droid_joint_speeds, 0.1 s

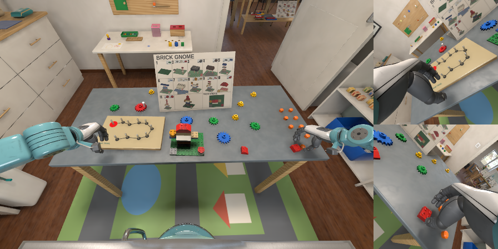R joints 51 71 -75 70 107 -24 -31, 487 -517 54, 0 0 -100, 98 22 -1, 40, tips 15 19 124, 24 74 126, 6 75 125. L joints 40 73 -58 128 29 -65 71, 429 321 143, 0 0 -100, -99 -14 0, 38, tips 15 -20 125, 24 -73 125, 7 -73 125. Torso joints 320. Base. Head 0 52. Camera 139 0 629, 62 0 -78, 0 -100 0

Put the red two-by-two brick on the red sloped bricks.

[-0.22, -0.23, 0.11, -0.30, 0.22, 0.10, -0.33, 0.57, 0.000, 0.000, 0.000, 0.000, 0.000, 0.000, 0.000, 0.000, 0.000, 0.00, 0.00, 0.00, 0.00, 0.00, -0.01, 0.00, 0.60, 0.000, 0.000, 0.000, 0.000, 0.000, 0.000, 0.000, 0.000, 0.000, 0.000, 0.000, 0.000, 0.00, 0.00, 0.00]
